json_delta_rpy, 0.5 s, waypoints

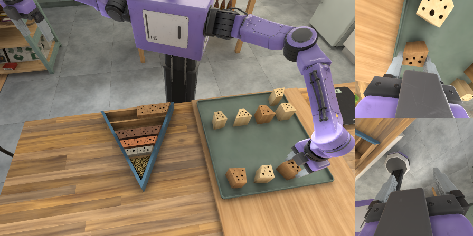R 388 -413 352, 0 0 -100, 0 -100 0, 94. L 505 612 97, 0 0 -100, -82 -57 0, 52. Base. Camera 875 287 787, -53 -17 -83, -30 95 0

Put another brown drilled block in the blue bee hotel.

{"right": {"position": {"x": -0.1, "y": -0.1, "z": 0.0}}, "left": {"position": {"x": 0.2, "y": -14.3, "z": 78.6}, "rotation": {"roll": 0.0, "pitch": -0.1, "yaw": 0.0}, "grip": 0.45}, "base": {"forward": 0.0, "left": -0.1, "turn_left": 0.0}}
